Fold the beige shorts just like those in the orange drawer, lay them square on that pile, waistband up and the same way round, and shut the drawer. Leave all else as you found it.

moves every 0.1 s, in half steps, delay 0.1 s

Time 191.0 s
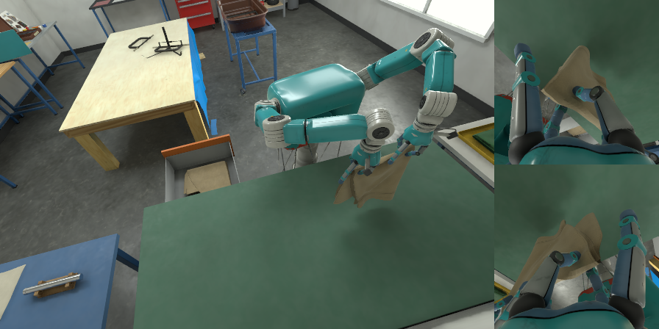C549 R580666373500600500457500590005t500500621i579500621m500518621r423500621e511628393 L627666390500600500543500410005t500501621i582500620m500482621r424500622e652604457

E565551
E569553
E551539
hold
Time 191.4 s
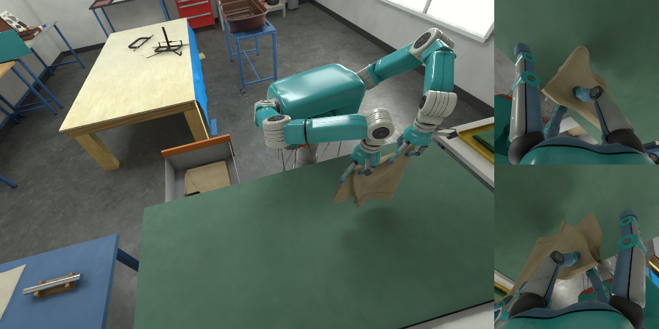C549 R580666373500600500457500590005t500500621i579500621m500518621r423500621e511628393 L627666390500600500543500410005t500501621i582500620m500482621r424500622e652604457

hold
hold
hold
hold
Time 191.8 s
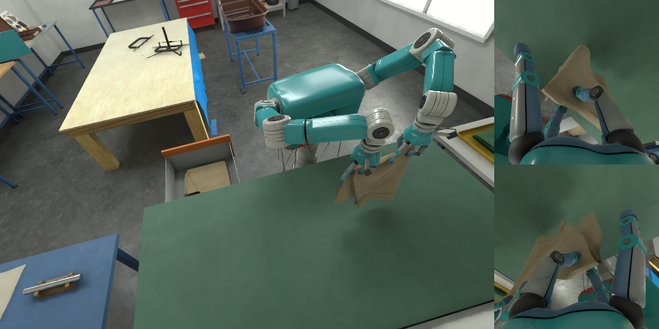C549 R580666373500600500457500590005t500500621i579500621m500518621r423500621e511628393 L627666390500600500543500410005t500501621i582500619m500482621r424500622e652604457

hold
hold
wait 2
B497500500
B490500500
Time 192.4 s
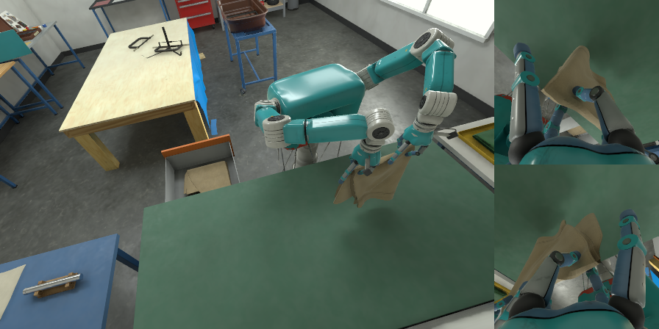C549 R580666373500600500457500590005t500500621i579500621m500518621r423500621e511628393 L627666390500600500543500410005t500501621i582500619m500482621r424500622e652604457

L498494506500500500500 B483500500
B476500500
B468500500
B461500500
